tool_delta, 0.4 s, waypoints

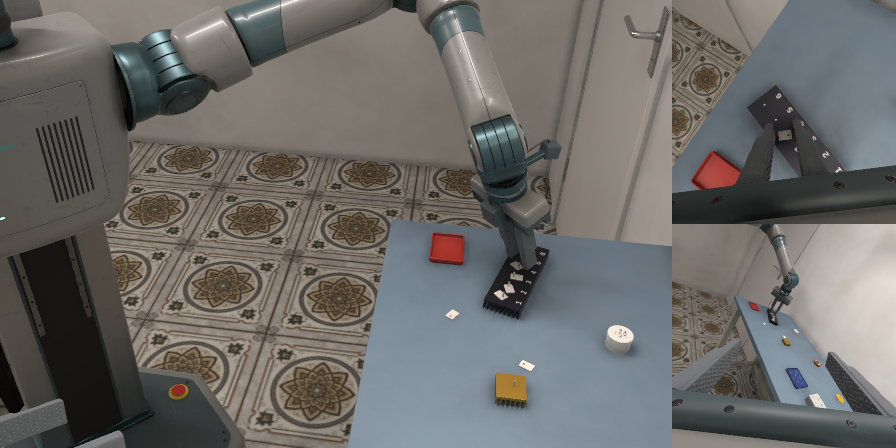R -237 528 414, 74 23 63, 66 -43 -62, 128. L 312 749 952, 31 93 19, 52 0 -86, 28. Camera 792, 0 58 81, 100 0 0

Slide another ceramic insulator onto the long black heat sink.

R500500500500500500500 L416622447510500473500
